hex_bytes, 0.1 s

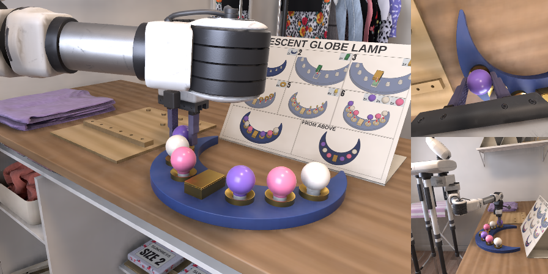R -48 281 778, 0 100 1, 77 1 -64, 48. Base. Camera 337, 0 34 94, 100 -1 0

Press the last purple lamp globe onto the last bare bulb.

800800800800800800738800800800
